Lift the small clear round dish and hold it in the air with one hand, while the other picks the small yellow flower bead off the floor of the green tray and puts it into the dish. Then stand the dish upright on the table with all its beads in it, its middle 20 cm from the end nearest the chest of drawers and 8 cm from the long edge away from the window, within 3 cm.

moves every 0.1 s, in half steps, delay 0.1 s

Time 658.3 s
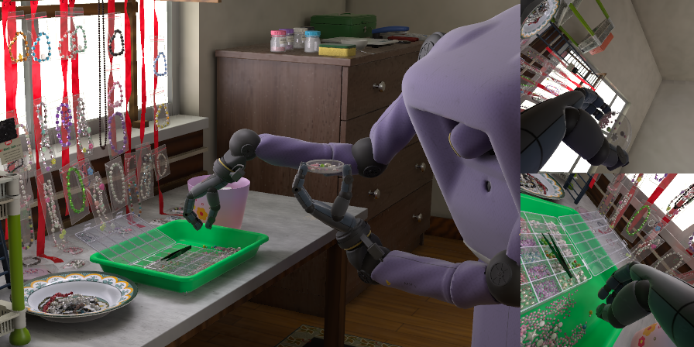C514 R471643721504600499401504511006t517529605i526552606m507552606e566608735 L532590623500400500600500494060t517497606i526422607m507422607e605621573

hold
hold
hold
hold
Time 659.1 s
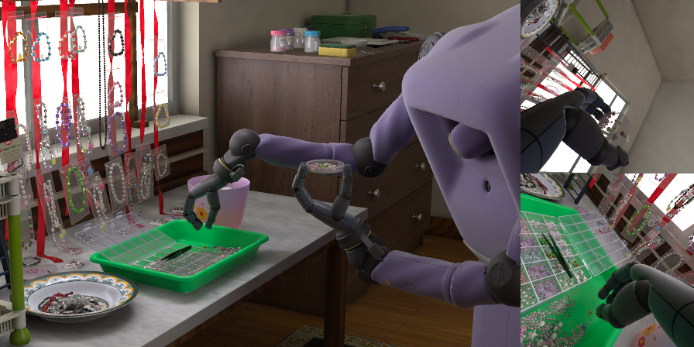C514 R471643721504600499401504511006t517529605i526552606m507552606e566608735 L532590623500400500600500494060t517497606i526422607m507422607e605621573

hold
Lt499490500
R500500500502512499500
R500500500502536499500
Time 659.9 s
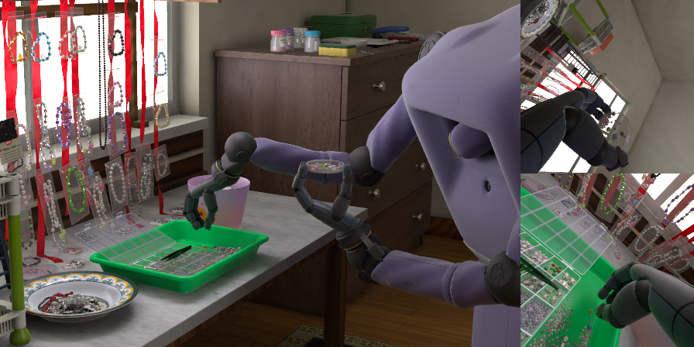C514 R471643721504600499420504559006t517529605i526552606m507552606e564611726 L532590623500400500600500494060t517498606i526422607m507422607e605621573

R500504500504576499500
R498516501506550501500e466490463
R497524502507530502500
R497526502505522504500
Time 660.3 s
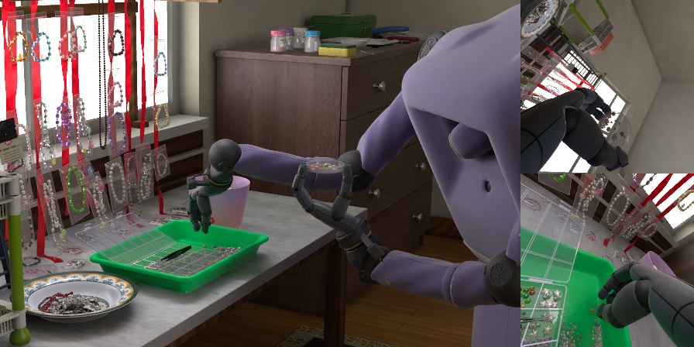C514 R471646721503600500456501590006t517529605i526552606m507552606e556611714 L532590623500400500600500494060t517498606i526422607m507422607e605621573

R498528501504514505500
R500528500502506503500
R502526499500502500500
R502518499
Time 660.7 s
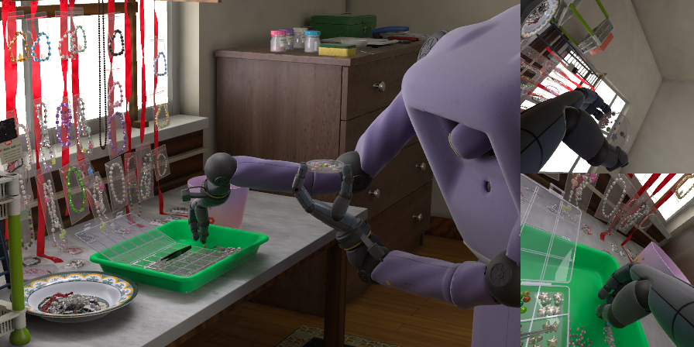C514 R470652721501600502465499593006t517529605i526552606m507552606e555611711 L532590623500400500600500494060t517498606i526422607m507422607e605621573

R502510499
hold
R503502500
hold
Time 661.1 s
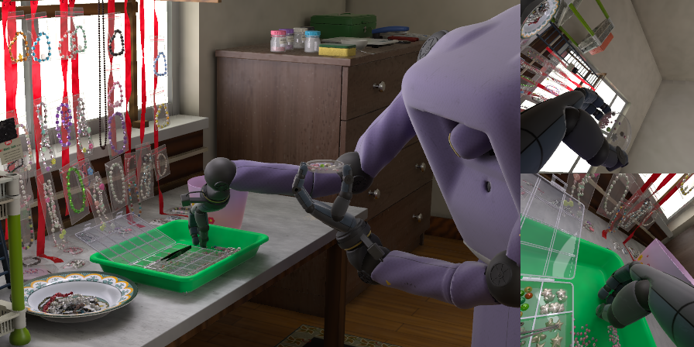C514 R470654721502600502465499594006t517529605i526552606m507552606e555611710 L532590623500400500600500494060t517498606i526422607m507422607e605621573

hold
hold
hold
hold
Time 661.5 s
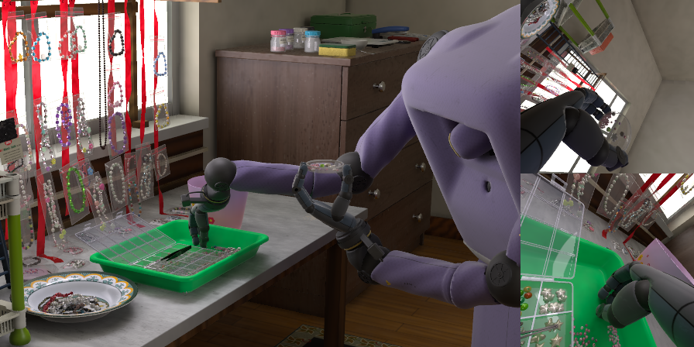C514 R470654721502600502465499594006t517529605i526552606m507552606e555611710 L532590623500400500600500494060t517498606i526422607m507422607e605621573

hold
hold
Lt501489500
hold
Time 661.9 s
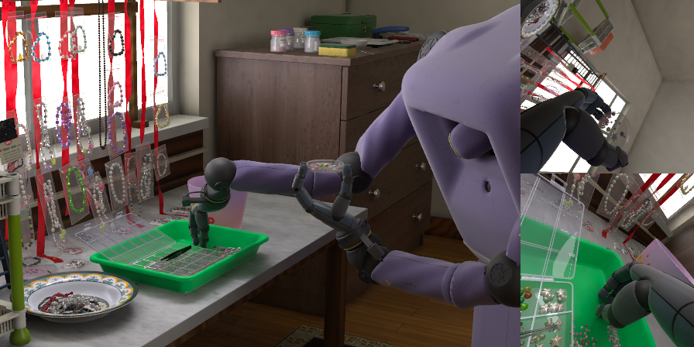C514 R470654721502600502465499594006t517529605i526552606m507552606e555611710 L532590623500400500600500494060t517498606i526422607m507422607e605621573

hold
hold
hold
hold
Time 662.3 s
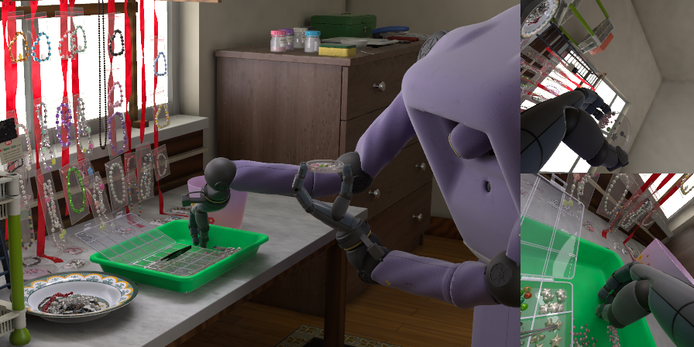C514 R470654721502600502465499594006t517529605i526552606m507552606e555611710 L532590623500400500600500494060t517497606i526422607m507422607e605621573

hold
hold
hold
hold
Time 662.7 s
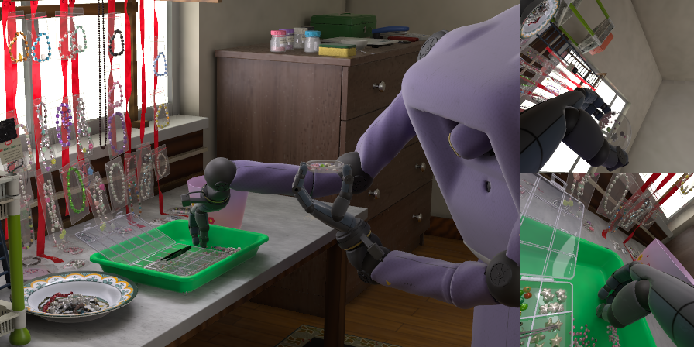C514 R470654721502600502465499594006t517529605i526552606m507552606e555611710 L532590623500400500600500494060t517497606i526422607m507422607e605621573

hold
hold
hold
hold
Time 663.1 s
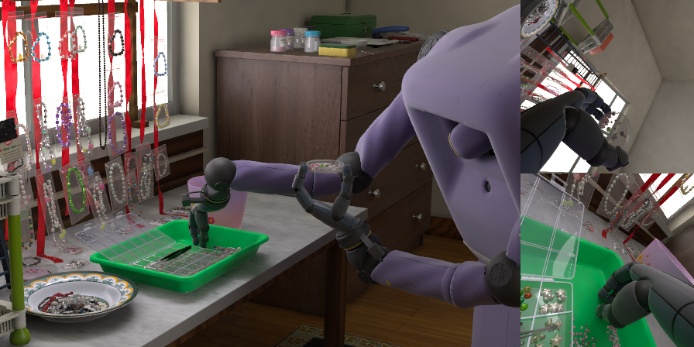C514 R470654721502600502465499594006t517529605i526552606m507552606e555611710 L532590623500400500600500494060t517497606i526422607m507422607e605621573

hold
hold
hold
hold
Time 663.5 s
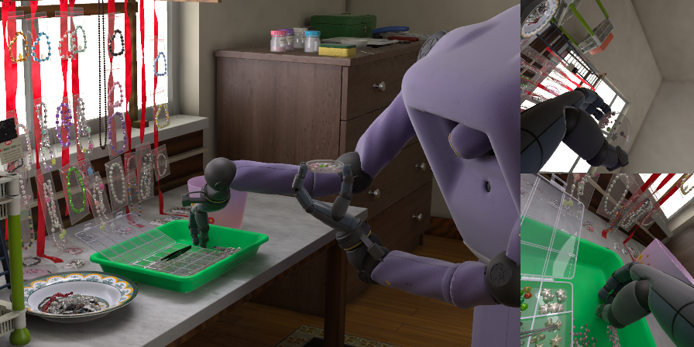C514 R470654721502600502465499594006t517529605i526552606m507552606e555611710 L532590623500400500600500494060t517497606i526422607m507422607e605621573

hold
hold
hold
hold
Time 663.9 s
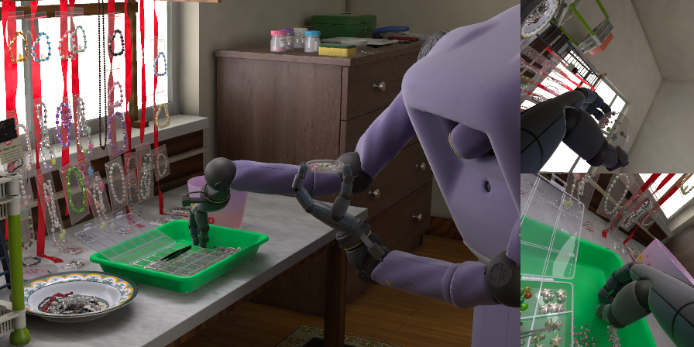C514 R470654721502600502465499594006t517529605i526552606m507552606e555611710 L532590623500400500600500494060t517497606i526422607m507422607e605621573

hold
hold
hold
hold
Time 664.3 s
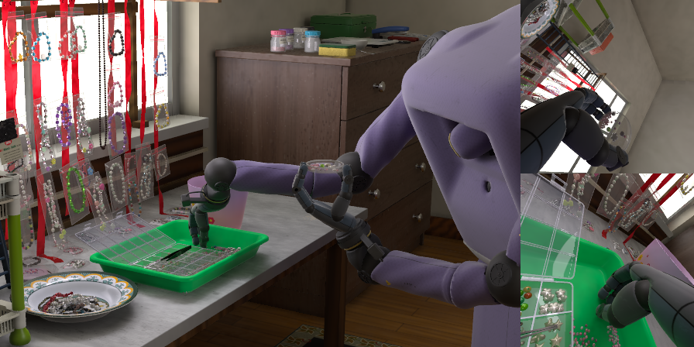C514 R470654721502600502465499594006t517529605i526552606m507552606e555611710 L532590623500400500600500494060t517497606i526422607m507422607e605621573

hold
hold
hold
hold
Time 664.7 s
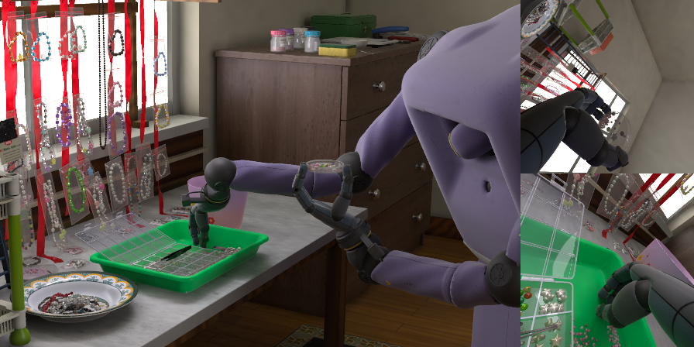C514 R470654721502600502465499594006t517529605i526552606m507552606e555611710 L532590623500400500600500494060t517497606i526422607m507422607e605621573

hold
hold
hold
hold
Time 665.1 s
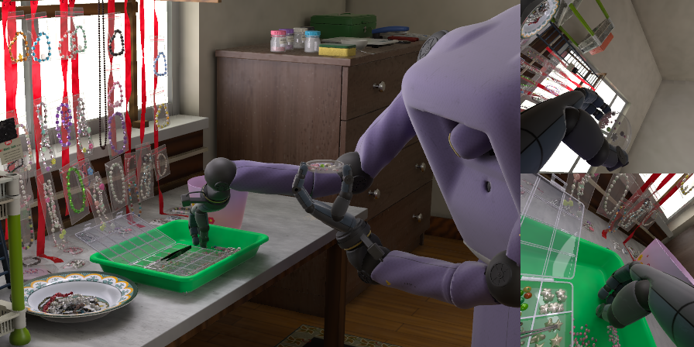C514 R470654721502600502465499594006t517529605i526552606m507552606e555611710 L532590623500400500600500494060t517497606i526422607m507422607e605621573

hold
hold
hold
hold
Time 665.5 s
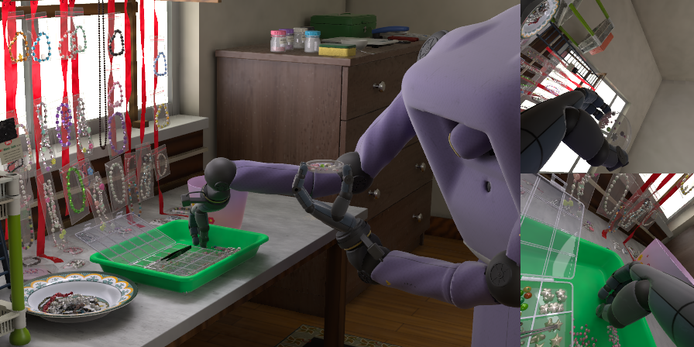C514 R470654721502600502465499594006t517529605i526552606m507552606e555611710 L532590623500400500600500494060t517497606i526422607m507422607e605621573

hold
hold
hold
hold
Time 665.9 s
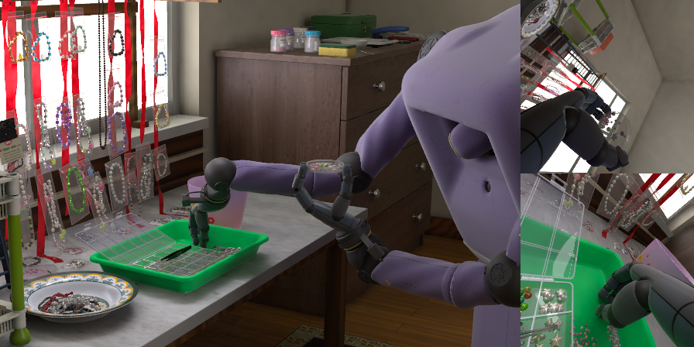C514 R470654721502600502465499594006t517529605i526552606m507552606e555611710 L532590623500400500600500494060t517497606i526422607m507422607e605621573

hold
hold
hold
hold
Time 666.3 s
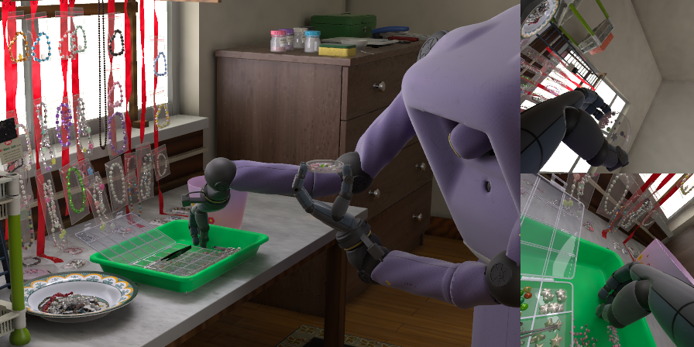C514 R470654721502600502465499594006t517529605i526552606m507552606e555611710 L532590623500400500600500494060t517497606i526422607m507422607e605621573

hold
hold
hold
hold
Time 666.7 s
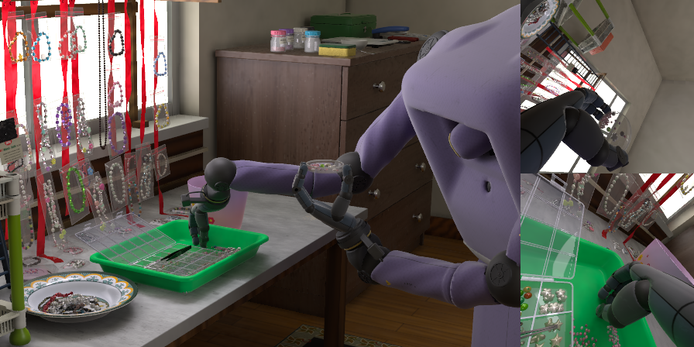C514 R470654721502600502465499594006t517529605i526552606m507552606e555611710 L532590623500400500600500494060t517497606i526422607m507422607e605621573

hold
hold
hold
hold
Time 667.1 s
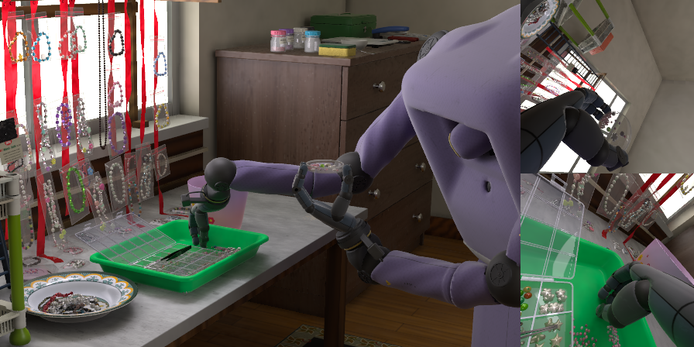C514 R470654721502600502465499594006t517529605i526552606m507552606e555611710 L532590623500400500600500494060t517497606i526422607m507422607e605621573

hold
hold
hold
hold
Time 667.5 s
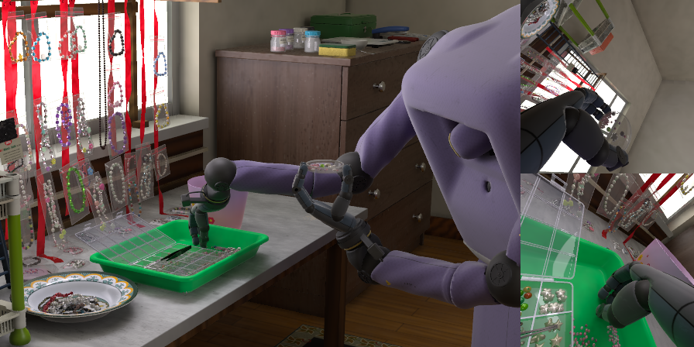C514 R470654721502600502465499594006t517529605i526552606m507552606e555611710 L532590623500400500600500494060t517497606i526422607m507422607e605621573

hold
hold
hold
hold
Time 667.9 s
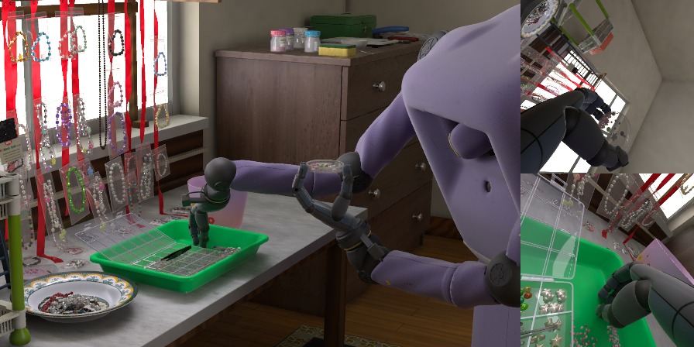C514 R470654721502600502465499594006t517529605i526552606m507552606e555611710 L532590623500400500600500494060t517497606i526422607m507422607e605621573

hold
hold
hold
hold
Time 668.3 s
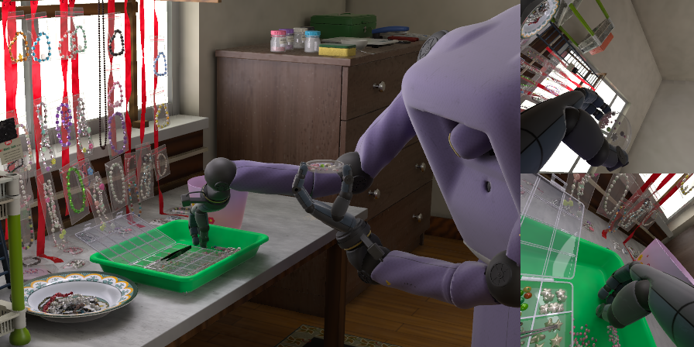C514 R470654721502600502465499594006t517529605i526552606m507552606e555611710 L532590623500400500600500494060t517497606i526422607m507422607e605621573

hold
hold
hold
hold
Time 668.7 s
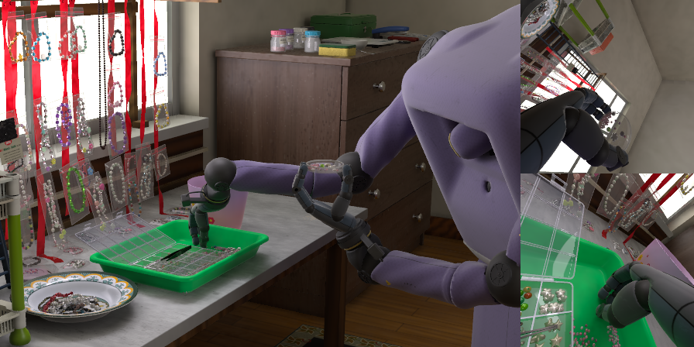C514 R470654721502600502465499594006t517529605i526552606m507552606e555611710 L532590623500400500600500494060t517497606i526422607m507422607e605621573

hold
hold
hold
hold
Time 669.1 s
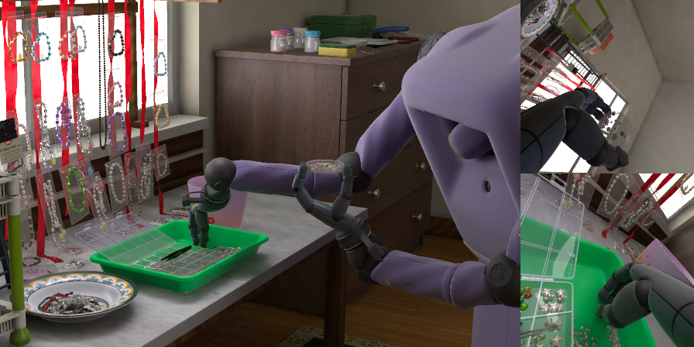C514 R470654721502600502465499594006t517529605i526552606m507552606e555611710 L532590623500400500600500494060t517497606i526422607m507422607e605621573

hold
hold
hold
hold
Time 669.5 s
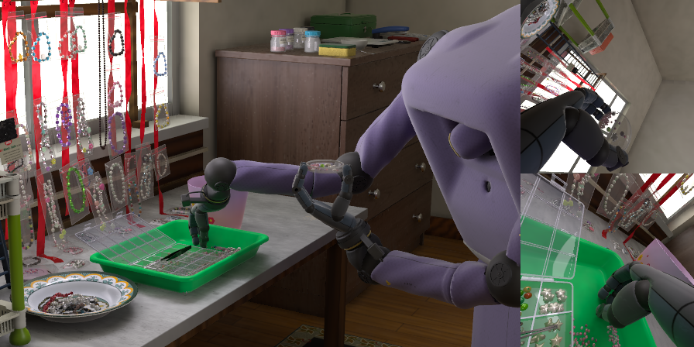C514 R470654721502600502465499594006t517529605i526552606m507552606e555611710 L532590623500400500600500494060t517497606i526422607m507422607e605621573

hold
hold
hold
hold
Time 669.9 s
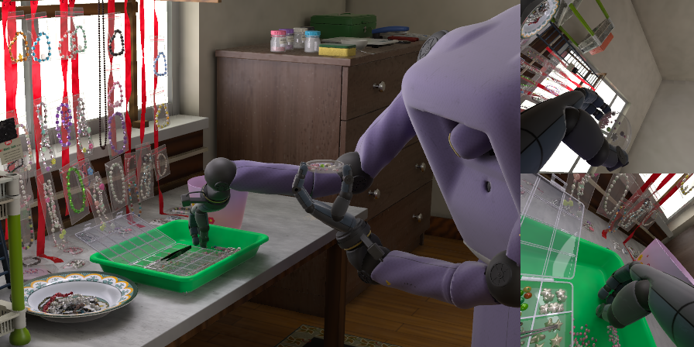C514 R470654721502600502465499594006t517529605i526552606m507552606e555611710 L532590623500400500600500494060t517497606i526422607m507422607e605621573

hold
hold
hold
hold
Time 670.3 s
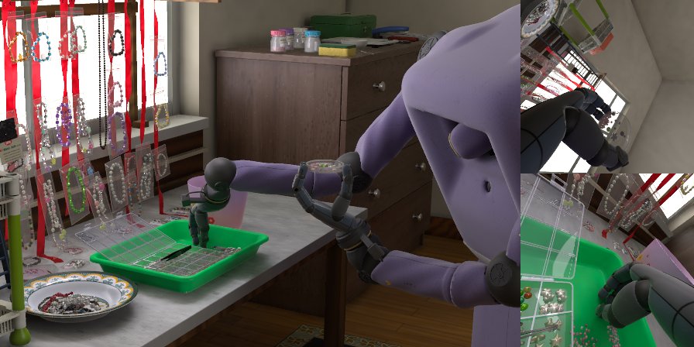C514 R470654721502600502465499594006t517529605i526552606m507552606e555611710 L532590623500400500600500494060t517497606i526422607m507422607e605621573

hold
hold
hold
hold
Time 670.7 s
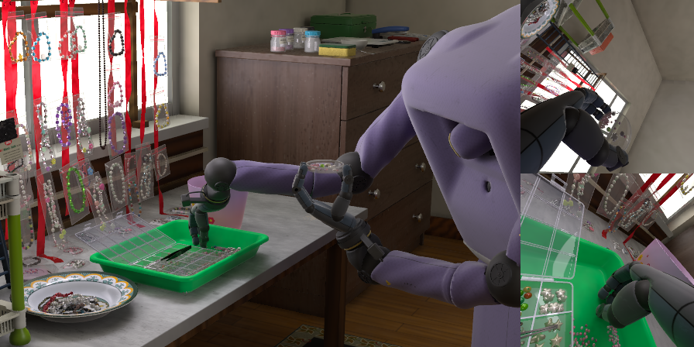C514 R470654721502600502465499594006t517529605i526552606m507552606e555611710 L532590623500400500600500494060t517497606i526422607m507422607e605621573

hold
hold
hold
hold
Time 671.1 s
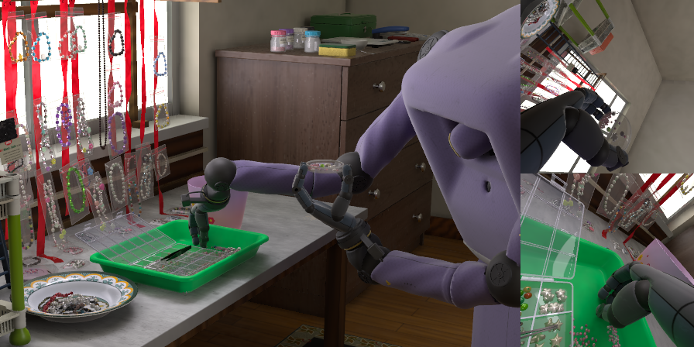C514 R470654721502600502465499594006t517529605i526552606m507552606e555611710 L532590623500400500600500494060t517497606i526422607m507422607e605621573

hold
hold
hold
R502500499501500502500
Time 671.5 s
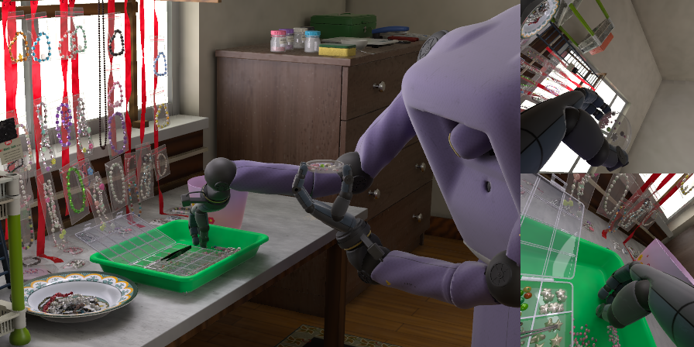C514 R470654721502600502465499594006t517529605i526552606m507552606e555611710 L532590623500400500600500494060t517497606i526422607m507422607e605621573

hold
hold
R503500500
Rt500504500i500496500m500496500
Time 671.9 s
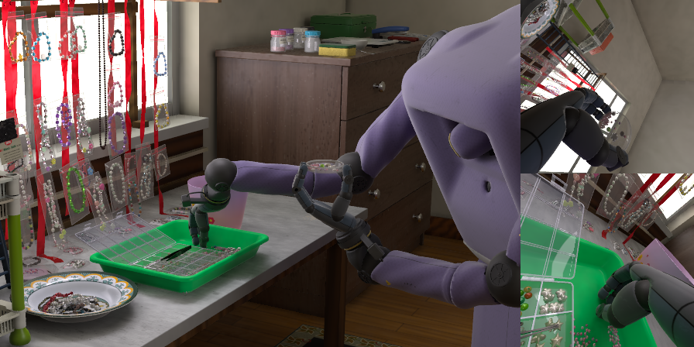C514 R470654721501600502465498594006t517529605i526552606m507552606e555612710 L532590623500400500600500494060t517497606i526422607m507422607e605621573

hold
R502500499i500496500m500496500
Rt500504500i500496500m500496500
Ri500496500m500496500
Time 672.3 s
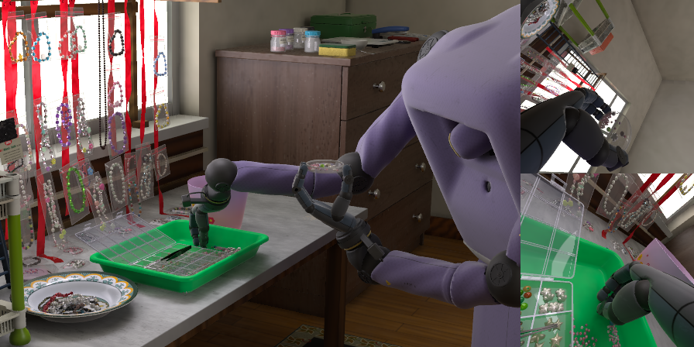C514 R471654721501600502465498594000t517533605i526548606m507548606e555612710 L532590623500400500600500494060t517497606i526422607m507422607e605621573

Rt499500500i500499500m500501500
Rt500501500i500499500m500499500
hold
Rm500499500
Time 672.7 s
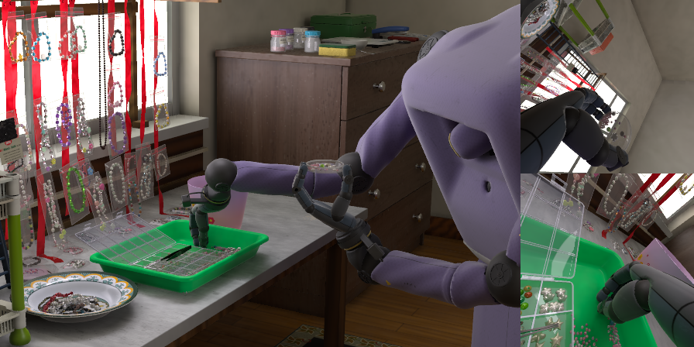C514 R471654721501600502465498594000t517534605i526546606m507546606e555612710 L532590623500400500600500494060t517497606i526422607m507422607e605621573

hold
hold
hold
Rt500502500
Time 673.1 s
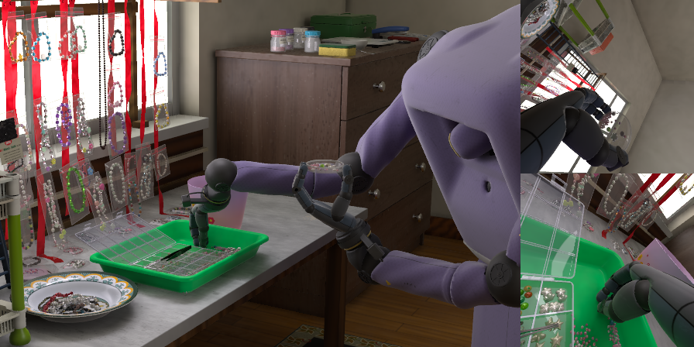C514 R471654721501600502465498594000t517534606i526545606m507545606e555612710 L532590623500400500600500494060t517497606i526422607m507422607e605621573

hold
Ri500499500
hold
Ri500498499
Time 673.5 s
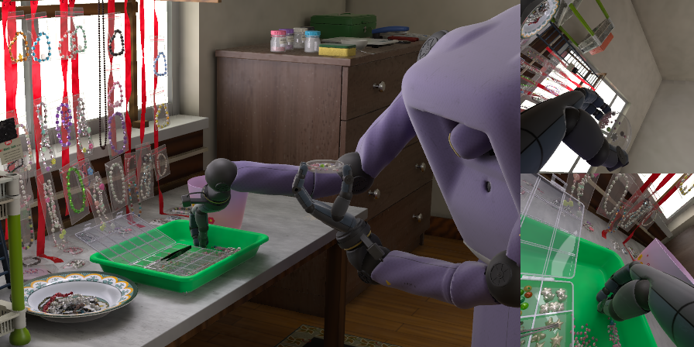C514 R471654721501600502465498594000t517535606i526546607m507546607e555612710 L532590623500400500600500494060t517497606i526422607m507422607e605621573

hold
hold
Rm500499500
hold
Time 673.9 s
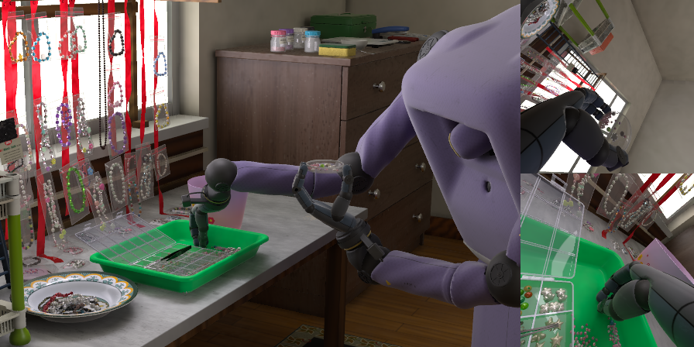C514 R471654721501600502465498594000t517535606i526545606m507545606e555612710 L532590623500400500600500494060t517497606i526422607m507422607e605621573

Rt500502499
hold
hold
hold
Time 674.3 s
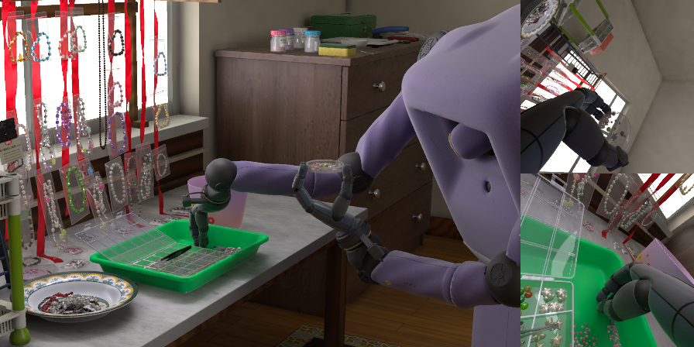C514 R471654721501600502465498594000t517535606i526545606m507545606e555612710 L532590623500400500600500494060t517497606i526422607m507422607e605621573

hold
hold
hold
hold
